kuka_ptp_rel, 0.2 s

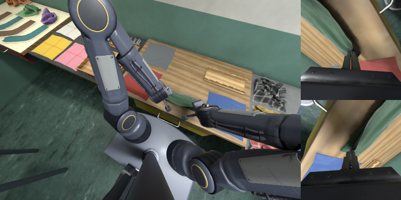R joints -42 21 -14 146 -105 25 -12, 339 -113 875, 51 3 -86, 56 75 35, 2. L joints -8 26 30 146 -97 47 -12, 331 108 875, 51 3 -86, -65 67 -35, 2. Torso joints 473. Base. Head 30 66. Camera 23 30 1463, 35 20 -91, 50 -87 0

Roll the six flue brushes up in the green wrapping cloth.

R: PTP_REL {A1 4.78, A2 3.98, A3 6.14, A4 3.42, A5 -15.11, A6 8.49, A7 16.67}
R: GRIP(3.0)
L: PTP_REL {A1 -2.46, A2 4.97, A3 -0.75, A4 3.04, A5 -9.55, A6 6.82, A7 11.82}
L: GRIP(3.1)
